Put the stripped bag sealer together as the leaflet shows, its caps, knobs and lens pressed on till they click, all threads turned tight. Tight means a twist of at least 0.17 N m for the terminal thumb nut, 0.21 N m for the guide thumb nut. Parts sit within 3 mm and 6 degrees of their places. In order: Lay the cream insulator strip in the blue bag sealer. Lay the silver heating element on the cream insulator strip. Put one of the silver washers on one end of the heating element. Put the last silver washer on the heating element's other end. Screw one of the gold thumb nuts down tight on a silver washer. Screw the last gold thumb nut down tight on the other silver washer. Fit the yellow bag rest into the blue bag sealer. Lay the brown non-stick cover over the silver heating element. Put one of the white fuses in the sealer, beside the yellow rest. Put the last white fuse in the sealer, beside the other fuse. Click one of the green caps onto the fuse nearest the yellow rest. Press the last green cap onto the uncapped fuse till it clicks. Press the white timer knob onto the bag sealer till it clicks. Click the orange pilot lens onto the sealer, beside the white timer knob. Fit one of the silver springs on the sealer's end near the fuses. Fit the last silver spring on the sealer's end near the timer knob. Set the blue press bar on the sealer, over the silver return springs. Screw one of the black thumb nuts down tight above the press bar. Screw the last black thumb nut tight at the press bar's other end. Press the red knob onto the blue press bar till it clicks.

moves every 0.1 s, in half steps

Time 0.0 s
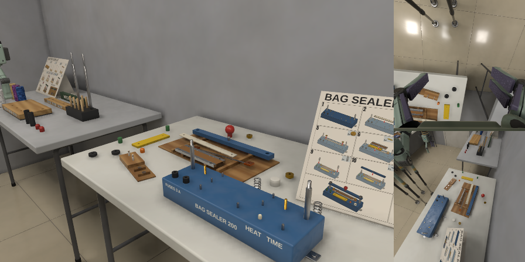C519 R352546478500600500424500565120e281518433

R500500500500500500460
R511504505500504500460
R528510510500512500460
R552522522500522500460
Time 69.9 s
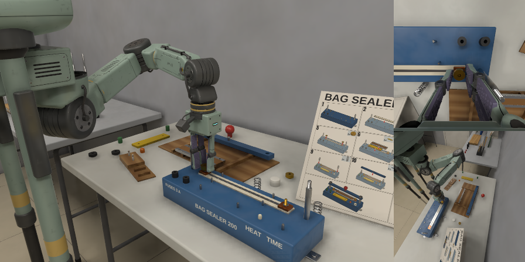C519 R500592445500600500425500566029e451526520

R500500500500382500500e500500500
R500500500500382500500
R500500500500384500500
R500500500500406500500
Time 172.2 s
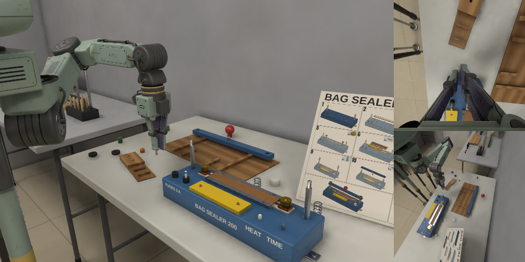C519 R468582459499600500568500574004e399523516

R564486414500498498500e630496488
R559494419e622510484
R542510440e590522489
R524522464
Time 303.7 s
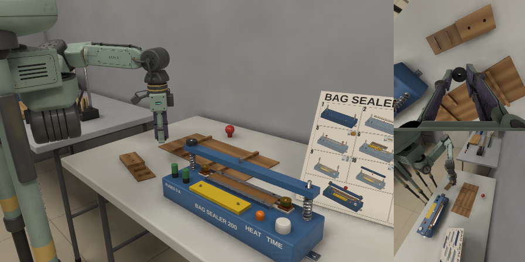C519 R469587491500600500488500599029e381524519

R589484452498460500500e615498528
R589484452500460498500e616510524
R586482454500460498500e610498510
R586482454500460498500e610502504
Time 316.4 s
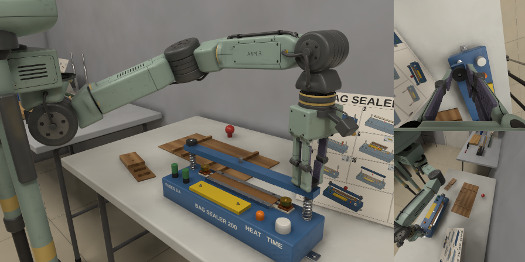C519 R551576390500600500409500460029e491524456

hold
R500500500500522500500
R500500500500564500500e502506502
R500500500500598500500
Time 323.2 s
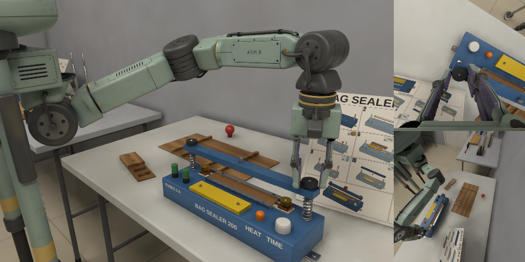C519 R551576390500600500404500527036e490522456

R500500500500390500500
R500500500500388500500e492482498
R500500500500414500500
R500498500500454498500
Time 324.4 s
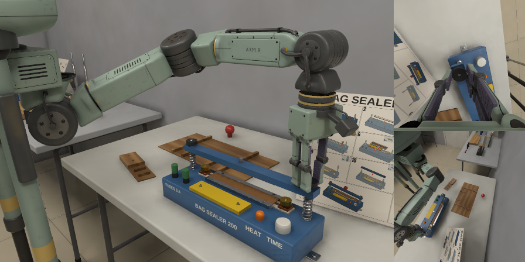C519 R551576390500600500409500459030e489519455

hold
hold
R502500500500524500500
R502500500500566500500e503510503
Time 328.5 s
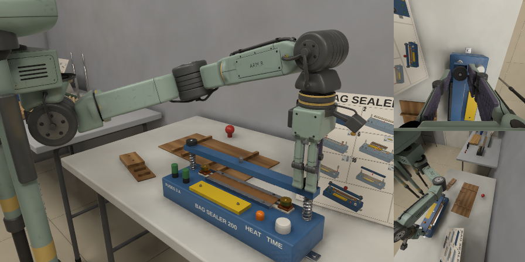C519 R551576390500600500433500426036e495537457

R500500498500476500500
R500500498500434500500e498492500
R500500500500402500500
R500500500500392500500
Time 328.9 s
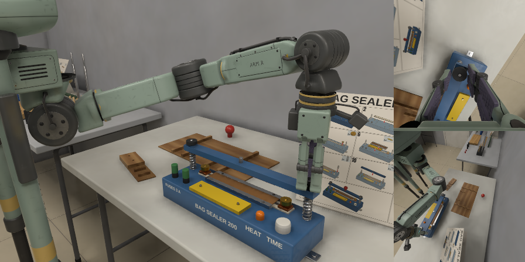C519 R552576390500600500466500406036e494536456

R500502500500390500500e498492502
R500502500500388500500
R500498500500392500500
R500498500498390500500e500496502
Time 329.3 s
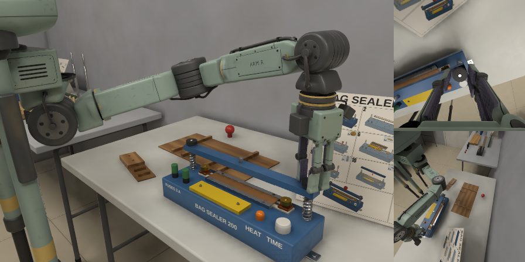C519 R551576390500600500543500410036e494535456

R500500500500392500500
R500500500500390500500e498488500
R500500500500390500500
R500500502500388500500e498488502
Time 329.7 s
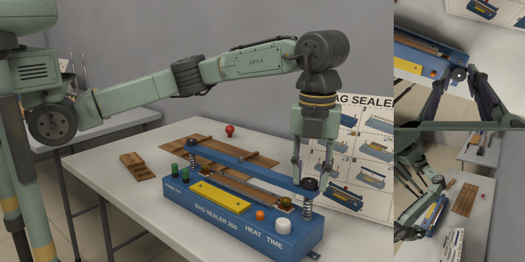C519 R552576390500600500594500465036e494534457

R500500500500390500500
R500500498500390500500e496488501
R500500500500392500500
R500500502500392500500e498488500
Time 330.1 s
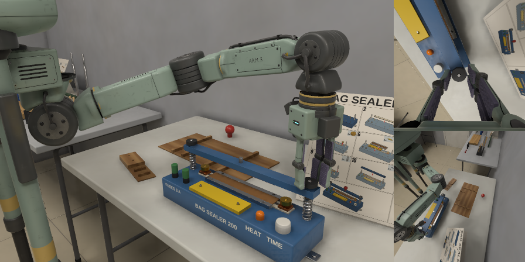C519 R552576390500600500591500541036e493532457

R500500500500388500500
R500500498500388500500e496486499
R500500498500392500500
R500498500500392500500e494484501
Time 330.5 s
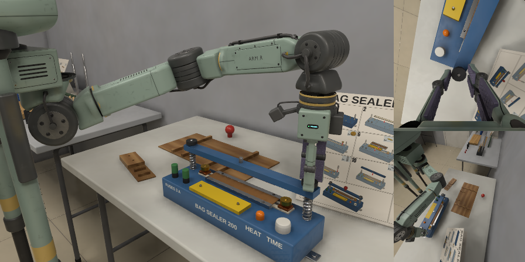C519 R552576390500600500535500594036e493529457

R500500500500392500500
R500500500500392500500
R500500500500390500500e496488499
R500500502500390500500
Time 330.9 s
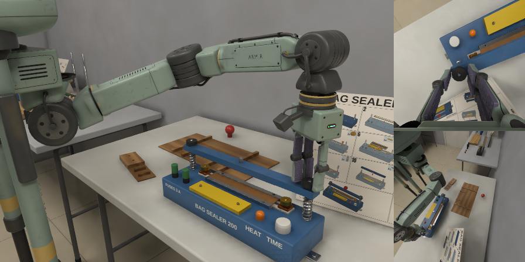C519 R552576390500600500459500591036e492527456

R500498500500392500500e492480500
R500500500500392500500
R500500500500388500500e492480498
R500502500500388500500
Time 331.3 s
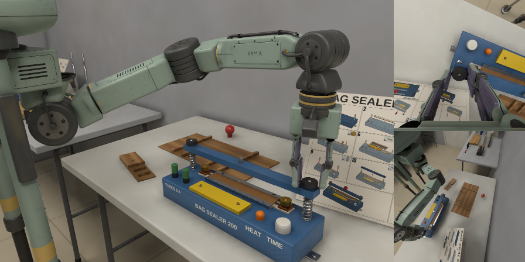C519 R551576390500600500407500537036e491523456

R500498500500388500500
R500500500500392500500e492480498
R500500500500414500500
R500500500500456498500
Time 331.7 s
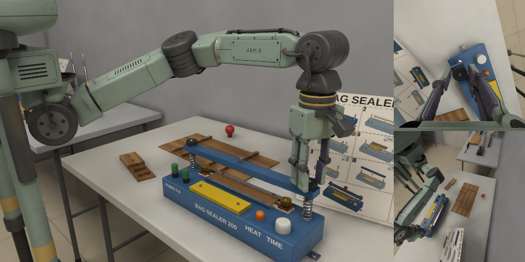C519 R552576390500600500406500465036e490520455

hold
hold
R500498500500502500485
hold
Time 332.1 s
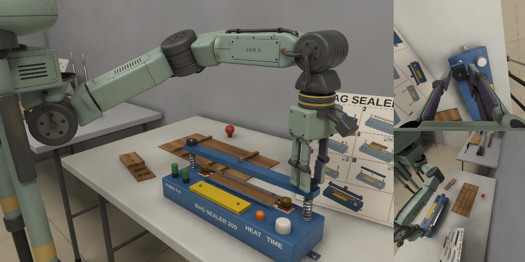C519 R551576390500600500409500459036e489519456

R500500500
hold
hold
hold
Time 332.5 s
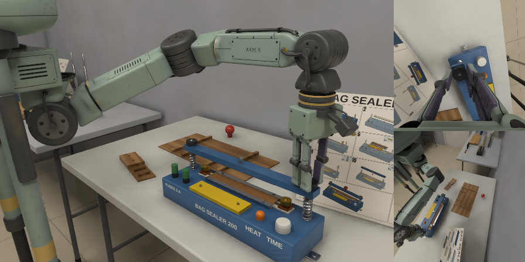C519 R551576390500600500409500460029e489519455

hold
hold
R500500500500522500500
R500500500500564500500
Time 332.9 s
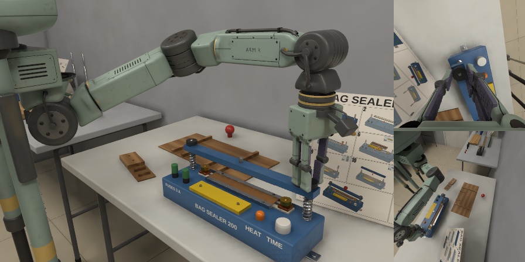C519 R551576390500600500407500465029e490520456

R500500500500596500500e505516503
R500500500500610500500
R500500500500610502500e506516501
R500500500500610502500
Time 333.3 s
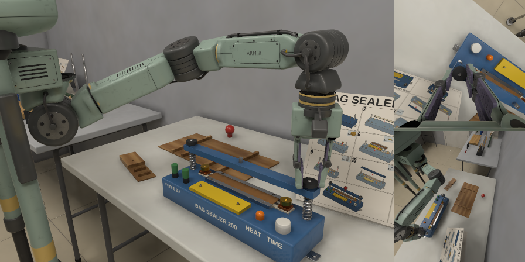C519 R552576390500600500407500536029e491523456

R500500500500608500500e506516501
R498500502500608500500
R498500502500610500500e503512503
R498500502500610500500
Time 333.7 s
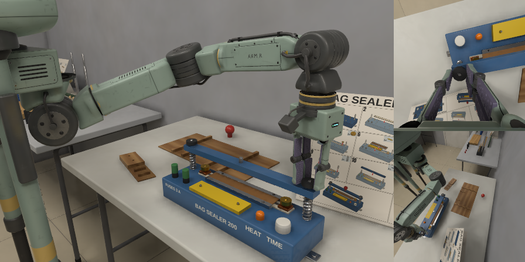C519 R552576390500600500449500586029e492527457

R500500502500610500500e504510499
R500500502502610500500
R500500502500612500500e504510499
R499500504500610500500
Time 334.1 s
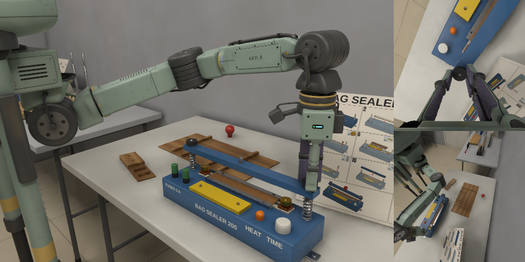C519 R552576389500600500535500594029e493529457

R499500504500610500500
R499500504500610500500e504512501
R501500504502608500500
R501500504502610500500e500504500
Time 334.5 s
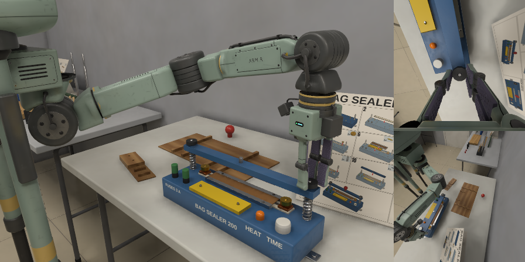C519 R551576389500600500590500543029e493532457

R501500504500612500500
R501500504500610500500
R501500504500608500500e502506500
R502500502500610500500
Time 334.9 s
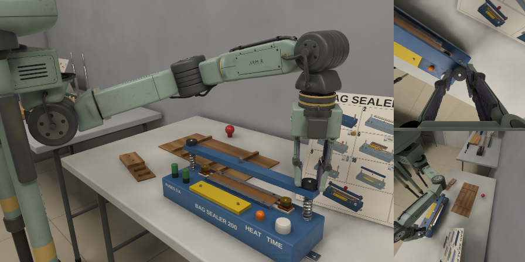C519 R551576389500600500594500466029e494534457

R503500503500610498500
R503500503500610498500e500502502
R503500503500608498500
R503500503500610498500
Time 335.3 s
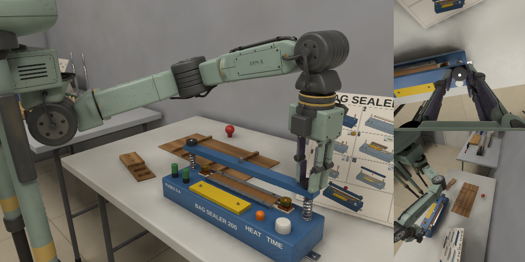C519 R551576390500600500543500410029e494535457

R502500502500610500500e502506498
R502498500500608500500
R502498500500608500500
R502498500498610500500e502504498
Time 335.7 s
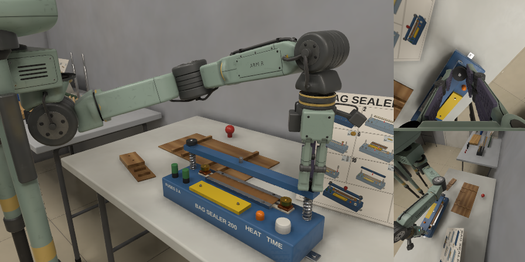C519 R551576390500600500468500405029e495537456

R502498500498588500500
R502498500498546500500
hold
hold
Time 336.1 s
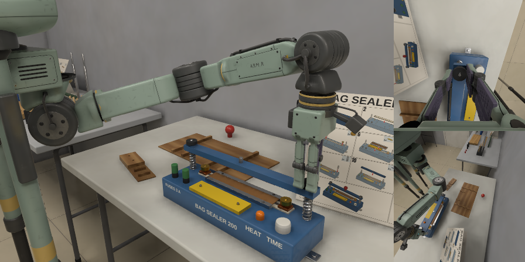C519 R551576390500600500433500426029e495537456

hold
R500498500500498500510
R500498500500498500507
hold
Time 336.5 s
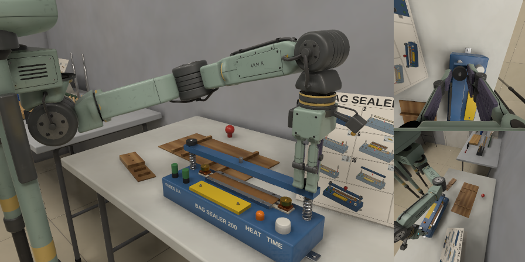C519 R551576390500600501433500426036e495537456

hold
R500502500498476500500
R500500500500432500500e498492502
R500500500500400500500
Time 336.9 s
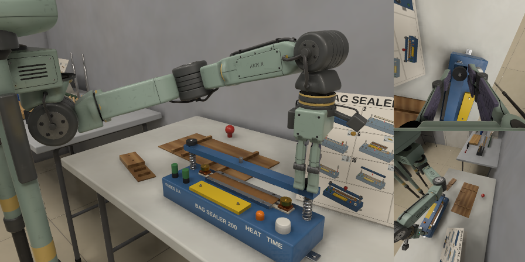C519 R551576390500600500450500414036e495537457

R500498500500386500500
R500502500500384500500e497494503
R500502500500384500500
R500500500500386500500
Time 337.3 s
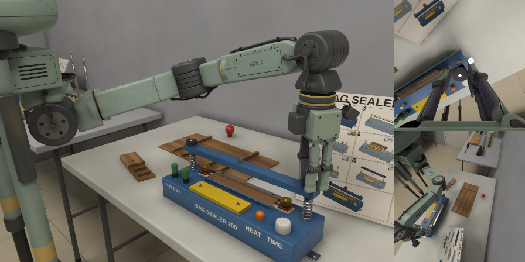C519 R551576390500600500528500404036e494535457

R500500500500386500500e498492500
R500500500500384500500
R500498500500386500500e498488500
R500500500500388500500
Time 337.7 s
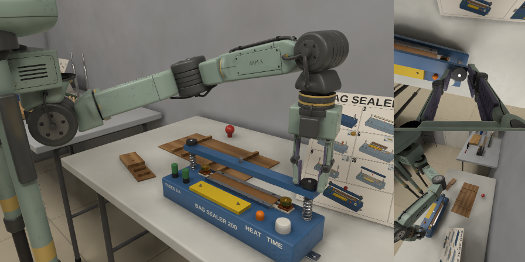C519 R551576390500600500589500454036e494534457

R500500500500384500500e498488500
R500500500500384500500
R500498500500386500500e496486499
R500500500500384500500
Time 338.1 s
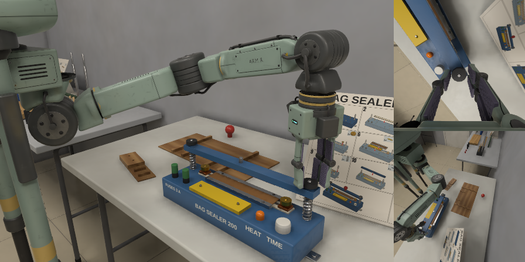C519 R551576390500600500594500534036e493532457

R500500500500386500500e496488501
R500500500500388500500
R500500500500386500500e496486501
R500500498500410500500
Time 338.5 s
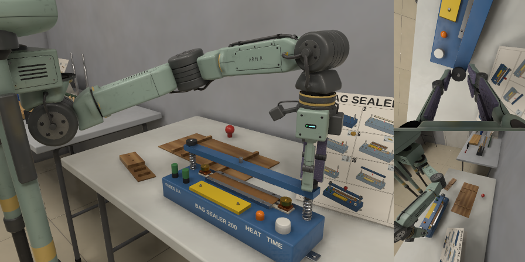C519 R552576390500600500540500591036e493530457

R500502500500452500500
R500504500
hold
hold
R500500500500500500484
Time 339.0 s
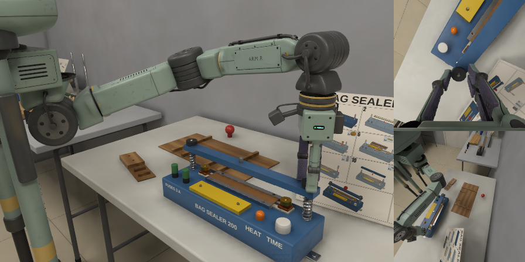C519 R552576390500600500520500598036e493529457

hold
hold
hold
hold
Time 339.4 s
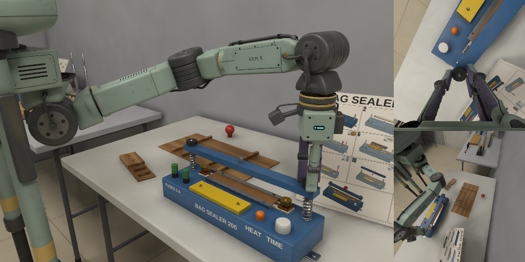C519 R551576390500600500520500598030e493529457

hold
hold
hold
R500500502500524500500
